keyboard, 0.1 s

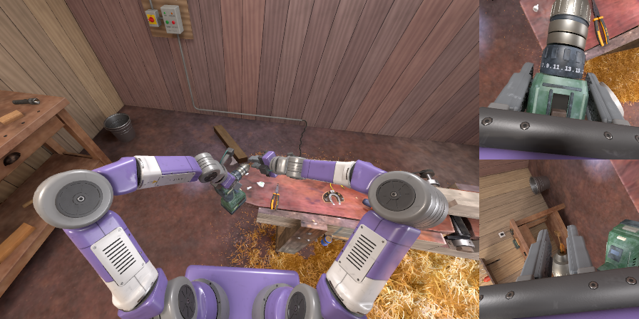R 60 636 488, -60 57 56, 42 82 -39, 23. L -32 650 401, 31 89 34, 73 0 -68, 65. Camera 1675, 0 79 62, 100 0 0

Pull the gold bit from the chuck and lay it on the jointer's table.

R> a3 s2 x10 L> x10
